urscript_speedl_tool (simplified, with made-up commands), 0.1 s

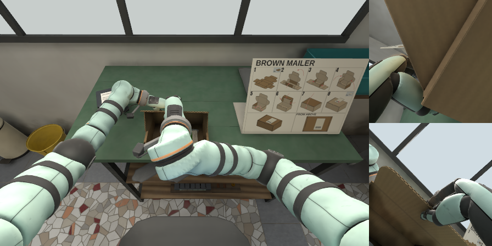R -30 338 306, 0 82 57, 1 -57 82, 0, tips 12 36 104, 17 45 105, 1 46 104. L -65 519 465, 45 88 16, -89 43 17, 36, tips 12 -15 104, 18 -64 105, 3 -64 105. Base. Head 0 47. Camera 1408, 0 79 62, 100 0 0

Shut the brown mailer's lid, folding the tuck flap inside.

right: speedl(in_tool([-0.001, -0.043, 0.009, -0.67, 0.22, -0.06]), a=5)
right: rq_move(255)
right: set_thumb([0.000, 0.000, 0.000])
right: set_index([0.000, 0.000, 0.000])
right: set_middle([0.000, 0.000, 0.000])
left: speedl(in_tool([0.000, 0.000, 0.000, 0.00, 0.00, 0.00]), a=5)
left: rq_move(141)
left: set_thumb([0.000, 0.000, 0.000])
left: set_index([0.000, 0.000, 0.000])
left: set_middle([0.000, 0.000, 0.000])
set_base([0.000, 0.000, 0.00])
set_head([0.00, 0.00])
